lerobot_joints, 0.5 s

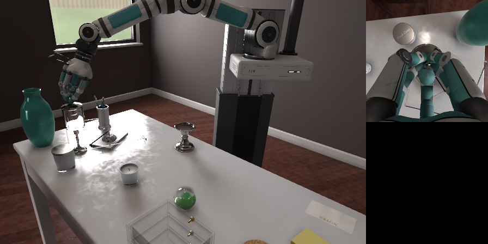R joints 76 64 50 18 44 108, 313 -781 242, 30 -33 -90, -91 19 -37, 17, tips 0 -14 147, 11 -4 147, 8 12 151, 12 -17 94, -14 -5 151. Torso joints 766. Camera 1252 -365 564, -91 2 -41, 1 100 3
{"j1.pos": 75.7, "j2.pos": 63.5, "j3.pos": 50.2, "j4.pos": 17.7, "j5.pos": 44.0, "j6.pos": 108.4, "grip.pos": 11, "thumb_x.pos": 0.0, "thumb_y.pos": -13.9, "thumb_z.pos": 146.6, "index_x.pos": 10.5, "index_y.pos": -3.5, "index_z.pos": 147.0, "middle_x.pos": 7.8, "middle_y.pos": 12.1, "middle_z.pos": 150.7, "ring_x.pos": 12.0, "ring_y.pos": -16.8, "ring_z.pos": 93.7, "little_x.pos": -13.5, "little_y.pos": -5.1, "little_z.pos": 150.7, "t1.pos": 765.9}

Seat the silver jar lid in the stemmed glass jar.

{"j1.pos": 76.2, "j2.pos": 61.4, "j3.pos": 55.2, "j4.pos": 21.2, "j5.pos": 39.2, "j6.pos": 104.6, "grip.pos": 1, "thumb_x.pos": 0.0, "thumb_y.pos": -14.1, "thumb_z.pos": 146.3, "index_x.pos": 8.3, "index_y.pos": -3.0, "index_z.pos": 145.9, "middle_x.pos": 1.2, "middle_y.pos": 5.5, "middle_z.pos": 146.6, "ring_x.pos": 12.1, "ring_y.pos": -16.8, "ring_z.pos": 93.4, "little_x.pos": -4.5, "little_y.pos": -0.1, "little_z.pos": 146.2, "t1.pos": 766.0}
